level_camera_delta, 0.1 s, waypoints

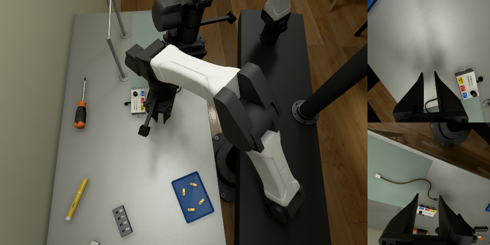R 40 593 461, -15 99 -9, 35 -3 -94, 40. L -64 670 281, 1 100 -1, -98 2 20, 22. Camera 1546, 1 93 38, 100 -1 0

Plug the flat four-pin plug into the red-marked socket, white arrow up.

R489513487498478506498 L503495476499489500499
